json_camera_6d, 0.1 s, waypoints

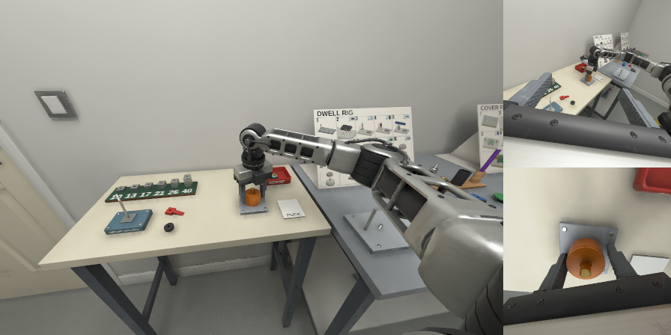R 4 96 558, 0 86 51, 89 -23 40, 62. L -413 -33 143, 74 -17 66, 66 39 -64, 110. Base. Head -27 31. Camera 399, 0 -86 -51
{"right": {"position": [0.004, 0.096, 0.558], "rotation": [-0.460, -0.451, 0.765, 0.888, -0.230, 0.398], "gripper": 0.062}, "left": {"position": [-0.413, -0.033, 0.143], "rotation": [0.146, -0.906, -0.397, 0.662, 0.388, -0.642], "gripper": 0.110}, "base": [0.000, 0.000, 0.000], "head": [-0.467, 0.534]}

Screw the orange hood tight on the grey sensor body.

{"right": {"position": [0.005, 0.096, 0.557], "rotation": [-0.923, -0.195, 0.332, 0.385, -0.466, 0.796], "gripper": 0.062}, "left": {"position": [-0.413, -0.032, 0.142], "rotation": [0.146, -0.906, -0.397, 0.662, 0.388, -0.642], "gripper": 0.110}, "base": [0.001, 0.000, 0.001], "head": [-0.465, 0.534]}
